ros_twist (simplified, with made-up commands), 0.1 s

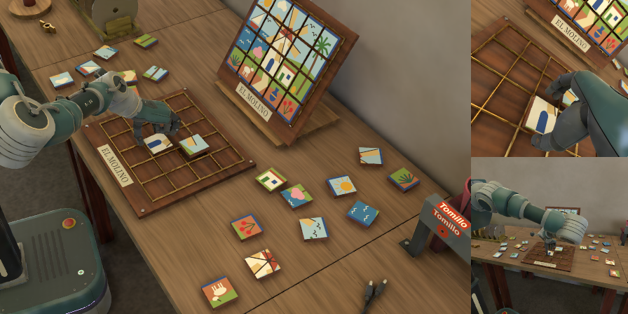R 411 -227 869, 0 0 -100, 99 15 0, 68, tips 15 5 125, 24 89 126, 7 89 125, -10 40 58, -22 41 53. Base. Camera 203 -1277 1848, 27 65 -71, 93 -37 1

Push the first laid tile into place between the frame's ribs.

twist: {linear: {x: 0.091, y: -0.073, z: 0.057}, angular: {x: 0.00, y: 0.00, z: -0.75}}
gripper: {position: 0.072}
thumb: {thumb_x: 0.000, thumb_y: 0.000, thumb_z: 0.000}
index: {index_x: 0.000, index_y: 0.000, index_z: 0.000}
middle: {middle_x: 0.000, middle_y: 0.000, middle_z: 0.000}
ring: {ring_x: 0.000, ring_y: 0.000, ring_z: 0.000}
little: {little_x: 0.002, little_y: -0.002, little_z: 0.014}
cmd_vel: {linear: {x: 0.000, y: 0.000}, angular: {z: 0.00}}
